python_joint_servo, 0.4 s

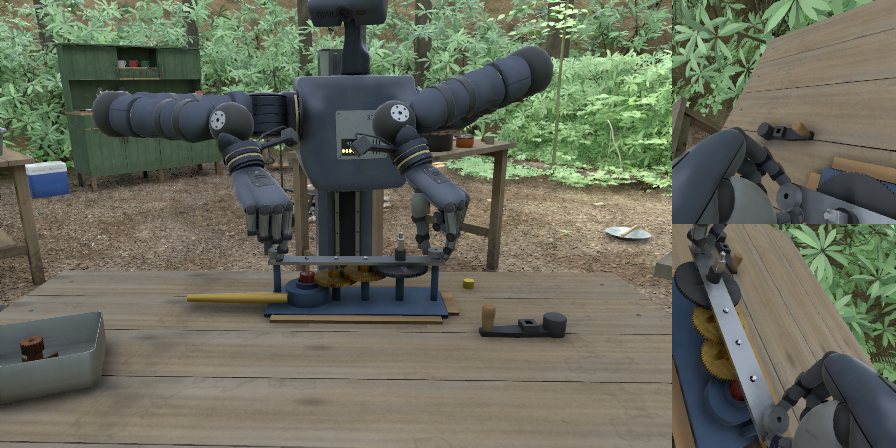R joints 99 66 -98 117 76 -56 30, 519 -237 95, -1 0 -100, 90 43 -1, 8, tips 13 29 124, 15 62 125, 7 44 66, -9 40 58, -21 40 53. L joints 107 9 -110 90 -107 89 -65, 572 19 96, -1 1 -100, -83 -56 0, 10, tips 15 -29 124, 15 -65 126, 7 -44 64, -9 -41 58, -22 -41 52. Torso joints 581. Base. Camera 1305 -274 360, -95 17 -27, 18 98 -1
right.servo_j([1.720, 1.159, -1.715, 2.040, 1.319, -0.970, 0.529])
right.gripper.move(0.008)
right.move_thumb(0.013, 0.029, 0.124)
right.move_index(0.015, 0.062, 0.125)
right.move_middle(0.007, 0.044, 0.066)
right.move_ring(-0.009, 0.040, 0.058)
right.move_little(-0.021, 0.040, 0.053)
left.servo_j([1.869, 0.157, -1.912, 1.576, -1.863, 1.549, -1.135])
left.gripper.move(0.010)
left.move_thumb(0.015, -0.029, 0.124)
left.move_index(0.015, -0.065, 0.126)
left.move_middle(0.007, -0.044, 0.064)
left.move_ring(-0.009, -0.041, 0.058)
left.move_little(-0.022, -0.041, 0.052)
torso.move(0.581)
base.move(0.000, 0.000, 0.000)

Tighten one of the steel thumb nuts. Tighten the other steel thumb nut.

right.servo_j([1.695, 0.974, -1.683, 2.130, 0.979, -1.491, 1.540])
right.gripper.move(0.000)
right.move_thumb(0.019, 0.045, 0.119)
right.move_index(0.018, 0.045, 0.120)
right.move_middle(0.007, 0.045, 0.063)
right.move_ring(-0.010, 0.042, 0.057)
right.move_little(-0.021, 0.041, 0.051)
left.servo_j([1.862, 0.403, -1.899, 1.762, -1.981, 1.082, -1.811])
left.gripper.move(0.000)
left.move_thumb(0.015, -0.036, 0.123)
left.move_index(0.016, -0.056, 0.123)
left.move_middle(0.007, -0.045, 0.063)
left.move_ring(-0.011, -0.043, 0.056)
left.move_little(-0.021, -0.041, 0.051)
